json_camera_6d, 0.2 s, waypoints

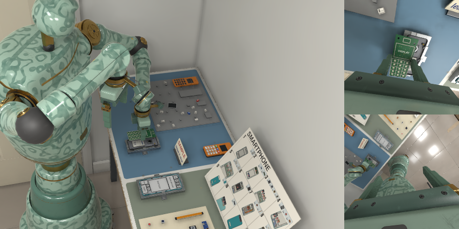R -173 -10 1374, -8 72 69, -31 64 -70, 110. L -134 80 1947, -8 72 69, 27 68 -68, 51. Base. Camera 1465, 7 -72 -69
{"right": {"position": [-0.173, -0.010, 1.374], "rotation": [0.947, 0.269, -0.176, -0.312, 0.640, -0.702], "gripper": 0.110}, "left": {"position": [-0.134, 0.080, 1.947], "rotation": [0.960, -0.133, 0.246, 0.269, 0.681, -0.681], "gripper": 0.051}, "base": [0.000, 0.000, 0.000]}

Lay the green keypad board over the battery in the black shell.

{"right": {"position": [-0.173, -0.010, 1.374], "rotation": [0.947, 0.269, -0.176, -0.312, 0.640, -0.702], "gripper": 0.110}, "left": {"position": [-0.128, 0.098, 1.938], "rotation": [0.961, -0.134, 0.244, 0.268, 0.680, -0.683], "gripper": 0.047}, "base": [0.000, 0.000, 0.000]}
